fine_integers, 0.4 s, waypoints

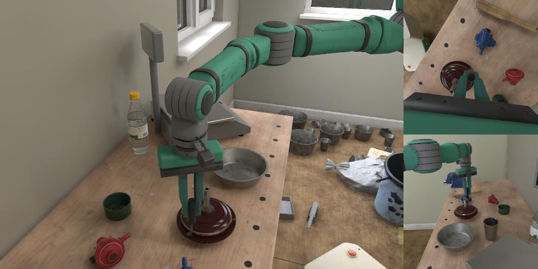R 23 760 129, 0 -1 -100, 29 96 -1, 17. Camera -455 1011 637, 75 -43 -50, -50 -87 1
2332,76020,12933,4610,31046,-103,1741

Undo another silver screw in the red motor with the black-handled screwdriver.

2371,76061,13431,7099,30574,-109,817
